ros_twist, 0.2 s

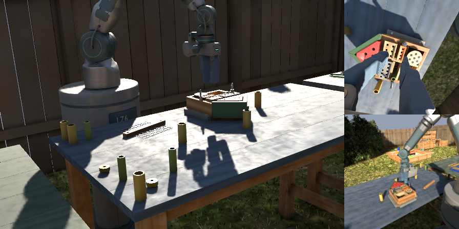R 423 229 903, -1 1 -100, -98 21 1, 33. Base. Camera 1367 -916 1191, -68 68 -28, 71 70 -5

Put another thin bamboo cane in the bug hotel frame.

twist: {linear: {x: -0.047, y: -0.271, z: 0.002}, angular: {x: 0.00, y: 0.00, z: 0.00}}
gripper: {position: 0.033}
cmd_vel: {linear: {x: 0.000, y: 0.000}, angular: {z: 0.00}}
